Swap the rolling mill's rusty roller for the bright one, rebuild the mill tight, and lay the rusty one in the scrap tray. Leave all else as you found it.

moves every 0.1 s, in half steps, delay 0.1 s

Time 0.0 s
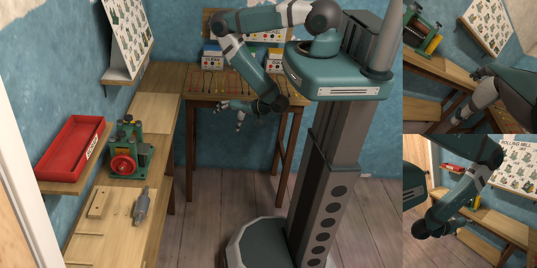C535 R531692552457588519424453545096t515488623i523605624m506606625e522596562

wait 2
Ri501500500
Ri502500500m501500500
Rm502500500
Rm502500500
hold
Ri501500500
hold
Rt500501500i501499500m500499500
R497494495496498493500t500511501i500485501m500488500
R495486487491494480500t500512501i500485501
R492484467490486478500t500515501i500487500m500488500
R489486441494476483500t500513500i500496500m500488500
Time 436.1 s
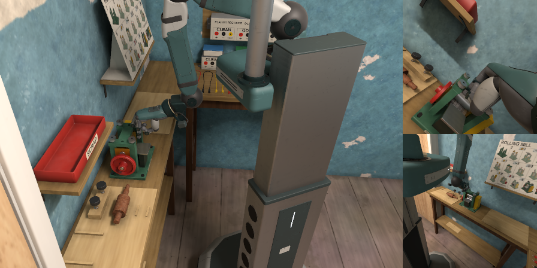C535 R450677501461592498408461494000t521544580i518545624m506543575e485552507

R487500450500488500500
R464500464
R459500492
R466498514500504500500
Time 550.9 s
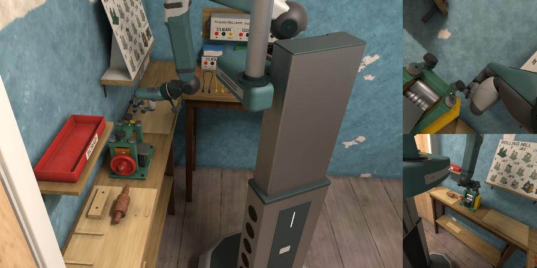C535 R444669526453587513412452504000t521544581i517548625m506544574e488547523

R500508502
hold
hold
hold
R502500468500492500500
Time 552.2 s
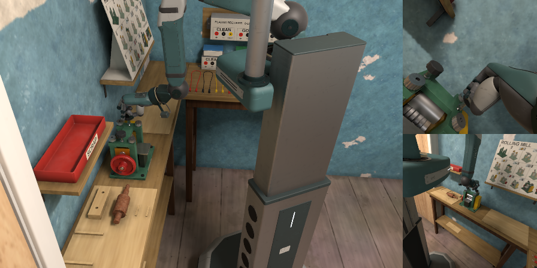C535 R434670520452587510413452499000t521544581i517550625m506544574e486550519

R516500531500506500500i500497499
R525500525500506500500i500497499
R535500516i500495499
R544500502i501493498
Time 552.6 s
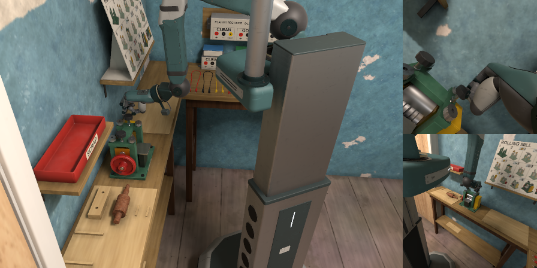C535 R436670527452587513413451503000t521544581i516555627m506544574e487550523

R546502485500498498500
R535502458500492498500i501490497
R514502439500486500500i501490497
R479502448500488500500i500499500
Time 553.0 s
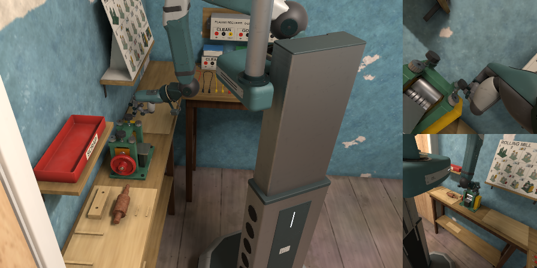C535 R444670524452587512412452502000t521544581i517547624m506544574e486550521

R452500471500492500500
R452498499500498500500i500503501
R466498523500504500500i500502501
R483500531500508500500
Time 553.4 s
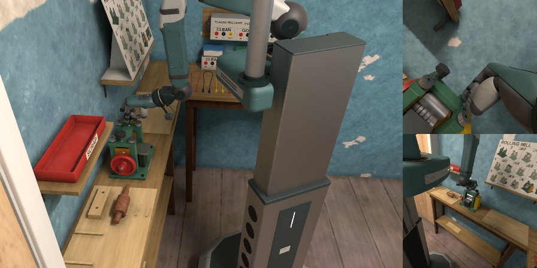C535 R436671517452587509412452497000t521544580i518546624m506544574e486550517

R496500532500508500500
R508500533500508500500i499500500
R516500531500506500500i500497499
R527500524500506500500i500496499
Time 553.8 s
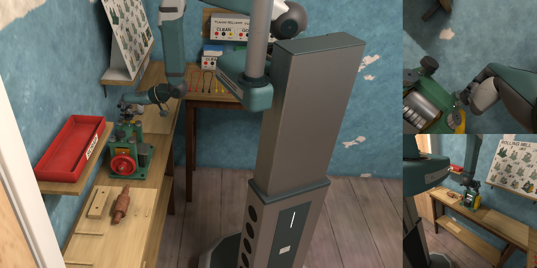C535 R434671524452587512413452501000t521544581i517553626m506544574e486550521

R535500516
R544502502i501491497
R548502484500498498500i501490497
R537502458500492498500i502489497
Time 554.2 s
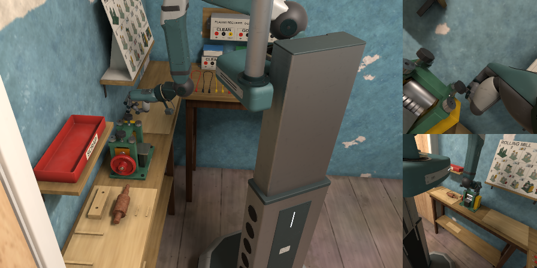C535 R439670528452587513413451504000t521544581i516555626m506544574e487550524

R512500441500488500500i500499500
R478502452500488500500i500502501
R452500473500492500500
R452500499500498500500i500502501
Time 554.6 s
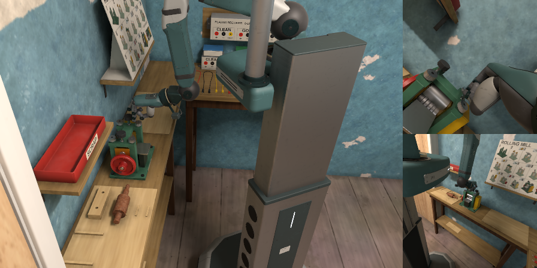C535 R442671518452587510412452498000t521544580i518546624m506544574e486550518

R466500521500504500500
R483500531500506500500
R496498532500508500500
R508500533500508500500
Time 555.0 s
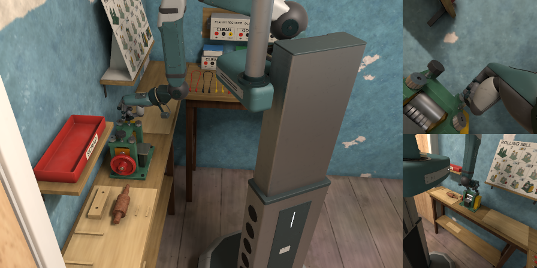C535 R434671520452587511412452499000t521544581i518548625m506544574e486550519

R516500533500508500500i500497499
R529500524
R536500514500504500500i500494498
R543502500
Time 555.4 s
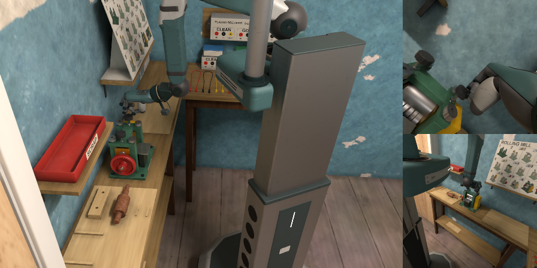C535 R436671527452587513413452503000t521544580i516554626m506544574e487550523

R547502482500498498500i501492498
R537502458500492498500i501492497
R512500441500488500500i500498499
R480502451500488500500i500501501
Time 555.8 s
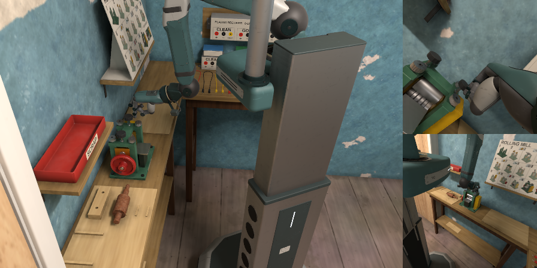C535 R444671523452587512412452502000t521544580i518546624m506544574e486550521

R452500473500492500500i500501501
R452500499500498500500i500502501
R466498521500504500500
R483500531500506500500
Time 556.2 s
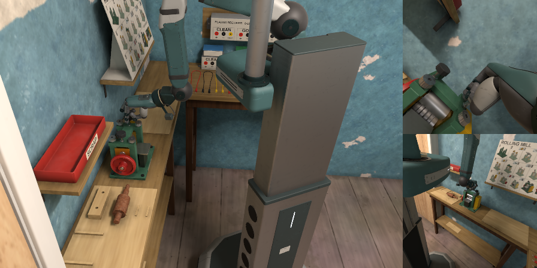C535 R436671517452587509412452497000t521544580i518547624m506544574e486550517

R496500534500508500500
R508500533500508500500
R516500531500506500500i500496499
R527500524500506500500i500495498
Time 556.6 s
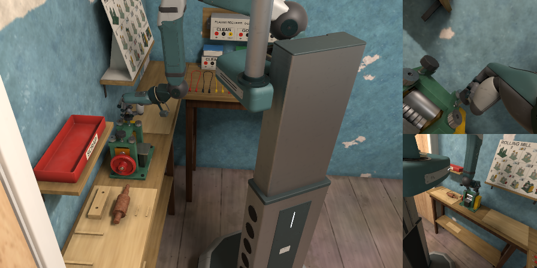C535 R434671524452587512412452501000t521544580i517553626m506544574e486550521

R537500516
R545502505500502500500i501491497
R549502496i502487496
R533500494i501490497
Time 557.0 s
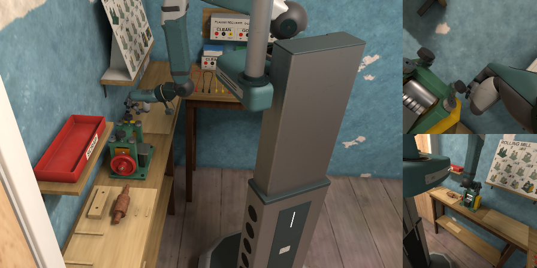C535 R440671528452587513413452504000t521544580i516554626m506544574e487550524

Ri500498499
Ri499503501
Ri500502501
hold
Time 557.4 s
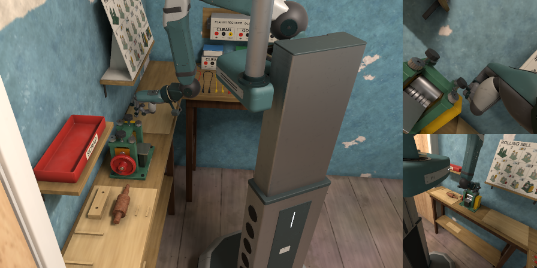C535 R444671527453587513413452504000t521544580i518545624m506544574e487551524

Ri500502501
R502500483500496500500
R504500452500488500500
R489500441500486500500
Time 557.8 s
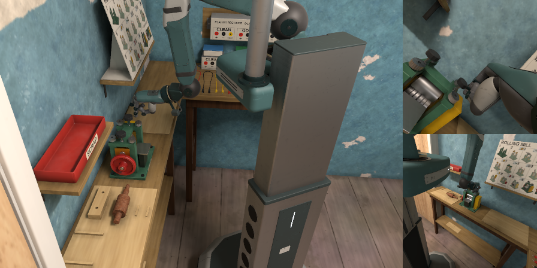C535 R444671526452587513412452503000t521544581i518547624m506544574e486551523

R460500456500490500500
R449500484
R457500511500502500500
R474498527500506500500
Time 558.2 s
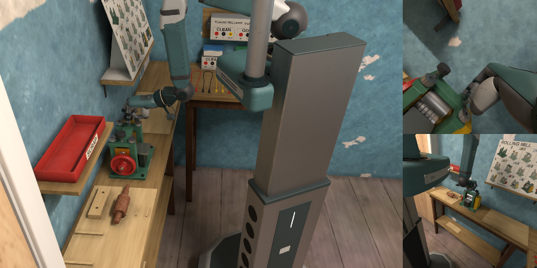C535 R437671517452587509412452497000t521544581i518547624m506544574e486550517

R489498532500506500500
R502500533500508500500
R513500534500508500500
R524500529500506500500i500496499
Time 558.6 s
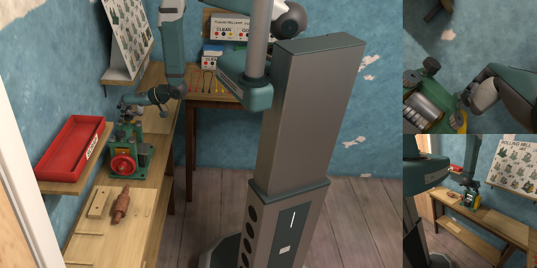C535 R433671523452587511412452501000t521544581i517551626m506544574e486550520

R532500521500506500500
R541502506i500494498
R546502493500500498500i501491497
R542502471500494498500i502489496
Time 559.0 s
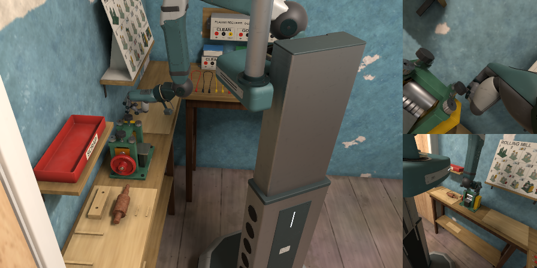C535 R438671528452587513413451504000t521544581i516555627m506544574e487550524

R528500446500488500500i502489496
R496500443500486500500i500498499
R461502460500490500500i499502501
R449500486i499504502
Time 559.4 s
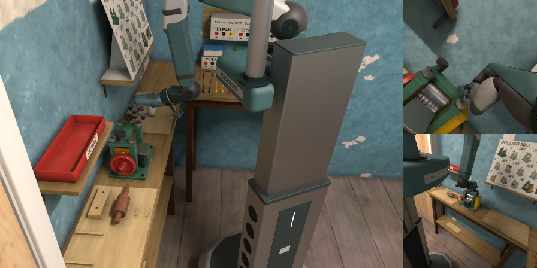C535 R443671518452587510412452498000t521544581i518544623m506544574e486550518

R457498511500502500500
R474498527500506500500
R492500533500506500500
R504500532500506500500
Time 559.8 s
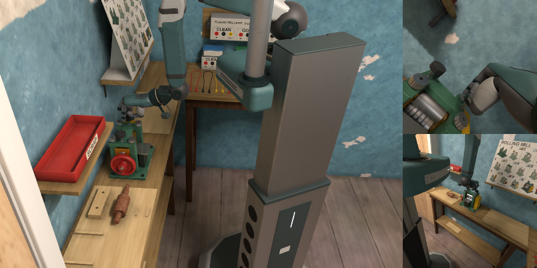C535 R434671520452587510412452499000t521544581i517548625m506544574e486550518

R512500532500506500500
R521500528500506500500
R532502521500506500500
R539502509
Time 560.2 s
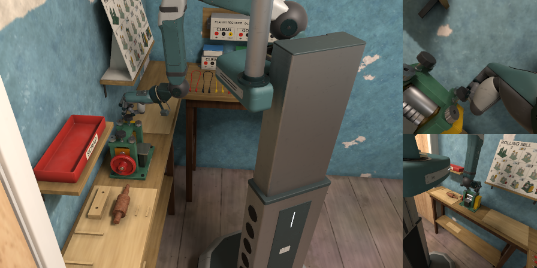C535 R435671526452587512412452503000t521544581i516554626m506544574e486550522

R546502495i501493498
R544502471500494500500i501492498
R527500444500488500500i501491497
R496500441500486500500
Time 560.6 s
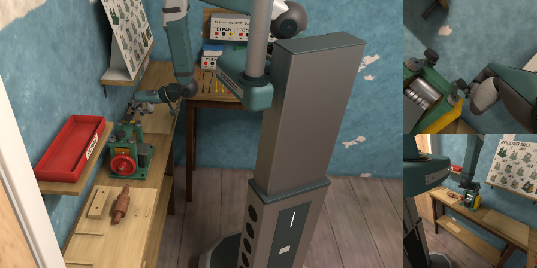C535 R443671525452587512413452503000t521544581i517548625m506544574e486551523

R461502460500490500500i500501500
R450500488
R457498511500502500500
R474498527500506500500
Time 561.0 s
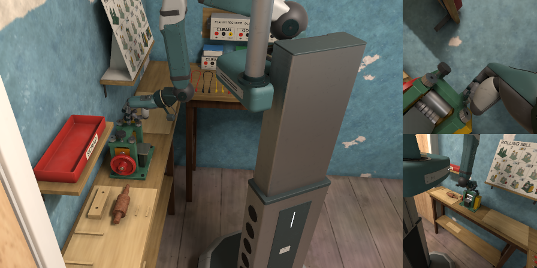C535 R437671517452587509413452497000t521544581i518546624m506544574e486551517

R492500533500508500500
R504500532500506500500i499503501
R510500533500506500500i499502501
R519500528500506500500
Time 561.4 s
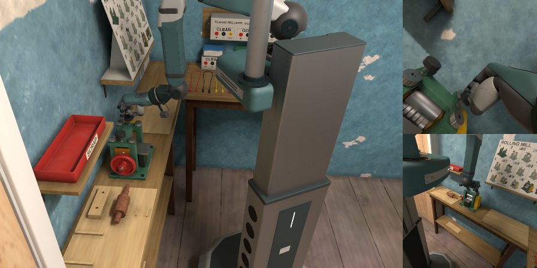C535 R434671523452587511413452501000t521544581i517552626m506544574e486551520

R530500519500506500500
R537500507i501495499
R544502495i501493498
R541502473500494498500i501490497
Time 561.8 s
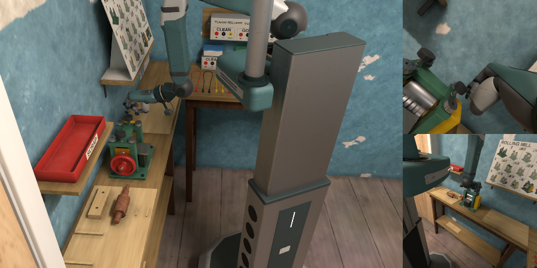C535 R439671527452587513413451504000t521544581i516558627m506544574e487551524

R528500446500488500500i502490497
R495500437500486500500i501494498
R460502456500490500500i501496499
R449500486i500498500
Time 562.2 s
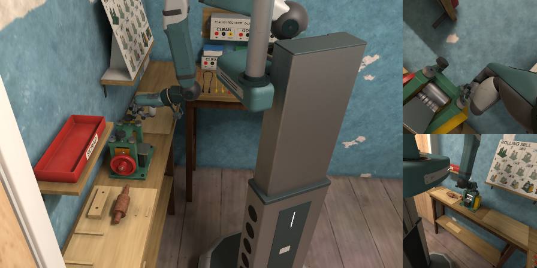C535 R443671518452587510412452499000t521544581i517547624m506544574e486551518

R458498513500502500500i500502501
R474498527500506500500
R489500532500506500500
R502500533500506500500
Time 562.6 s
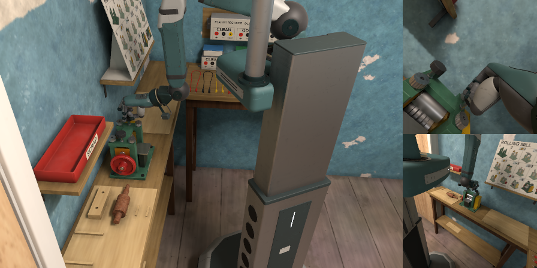C535 R434671519452587510413452499000t521544580i518548625m506544574e486551518

R513500534500506500500
R522500530500506500500i500496499
R532500521500506498500i500495499
R542502510
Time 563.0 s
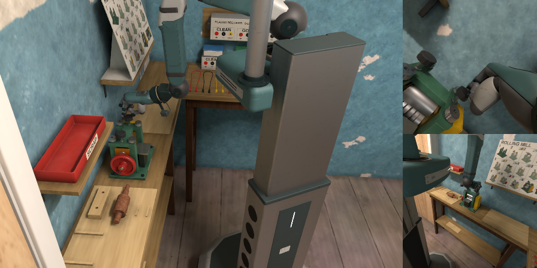C535 R435671526452587512413451503000t521544581i517554626m506544574e486551522

R549502500
R542502494i501492498
R521500495i501495498
Ri500499500
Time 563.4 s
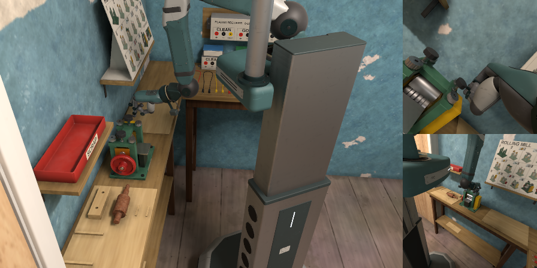C535 R443671527453587513412452504000t521544581i517547624m506544574e487551524

Ri500502501
Ri500502501
Ri500501500
R500500494
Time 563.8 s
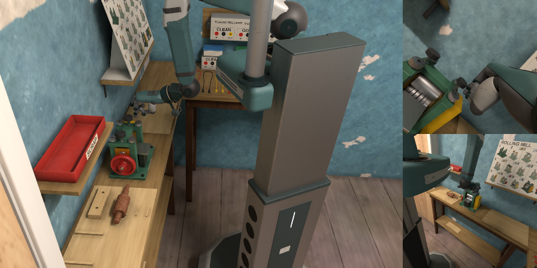C535 R444672527453587513412452504000t521544581i517548625m506544574e487551524

R502500468500492500500
R500500442500486502500
R476500446500488502500
R451500469500492500500
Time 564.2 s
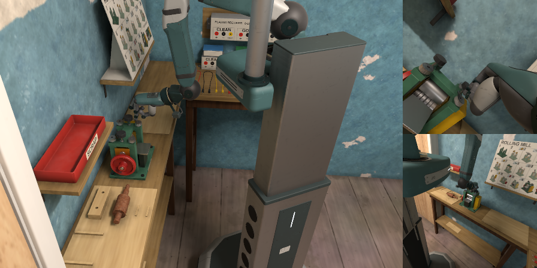C535 R444672520452587511412452499000t521544580i518545624m506544574e486551519

R450500498500498500500i500502501
R464498519500504500500
R482498529500506500500
R496498532500508500500i499502500
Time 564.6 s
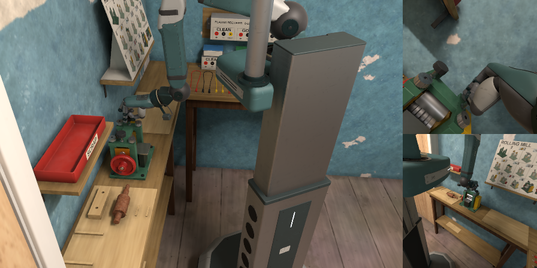C535 R434672519452587510412452498000t521544581i518547624m506544574e486551518

R508500533500508500500
R516502533500508500500i500498499
R529502526500506498500i500495499
R539502515500504498500
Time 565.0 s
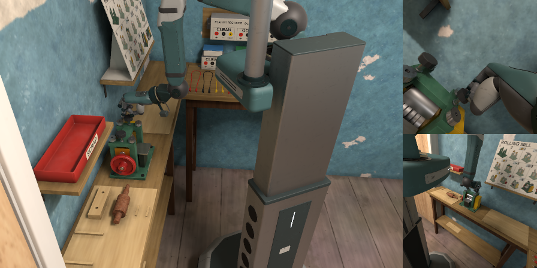C535 R434671525452587512413451502000t521544581i516552626m506544574e486551522

R545502499i501494498
R545502483500498500500i501494498
R537502458500492500500i501491497
R519502436500486500500i502488497
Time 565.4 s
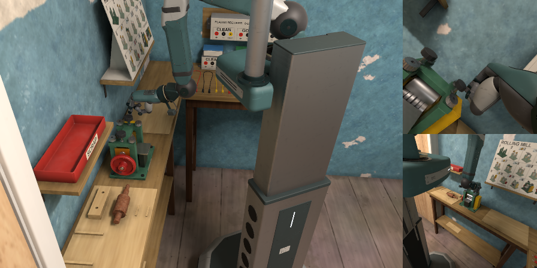C535 R442671527452587513413451504000t521544581i516558627m506544574e486551523

R484502428502484500500i503483496
R500498484502500500500i503481495 B500500500
R505502480i503484495
Ri501494498
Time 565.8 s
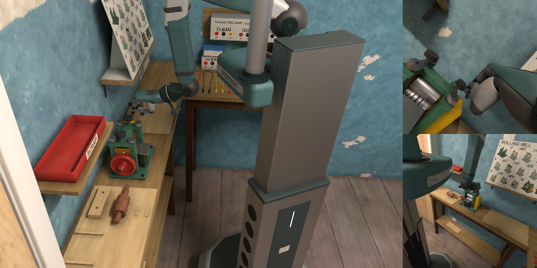C535 R444671527452587511413451504000t521544581i517548625m506544574e486551523

R501500498i500501500
R504498509i499504501
R500498502
R499500494i499504502
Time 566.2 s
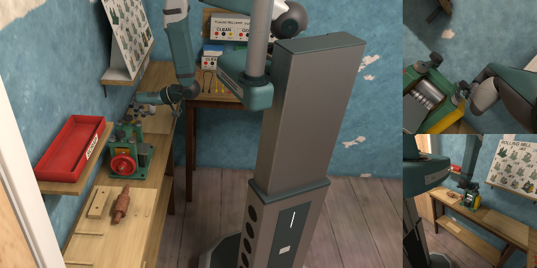C535 R444671525452587512413451503000t521544580i518544623m506544574e486551522

Ri500502501
R502500501
Ri500501500
R499500496
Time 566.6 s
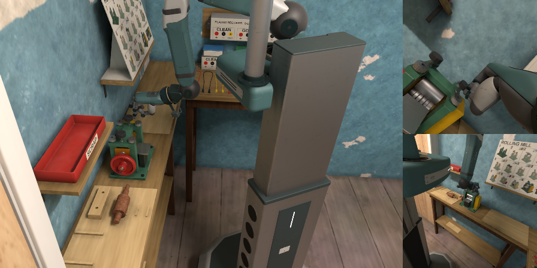C535 R444671525452587512413451503000t521544581i518547624m506544574e486551522

R501492498
R506480500
R508480506i500502501
R501496514500502500500
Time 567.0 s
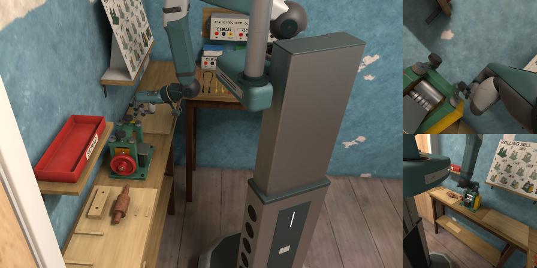C535 R444669524452587512413451502000t521544580i518546624m506544574e487549522

R496510516500504498500
R496518509
R500514502
R502506500
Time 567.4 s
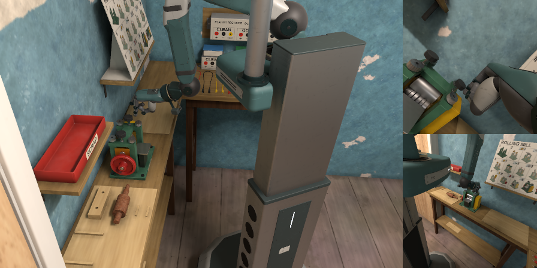C535 R444671527453587513412452504000t521544581i518548625m506544574e487550524

hold
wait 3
R500500502
hold
hold
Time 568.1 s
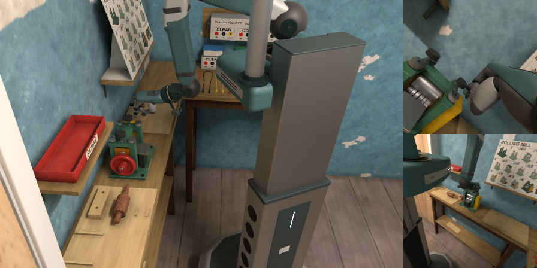C535 R444671527453587513412452504000t521544581i518548625m506544574e486551524

hold
R500486500
R500474500
R500476500
R500484500
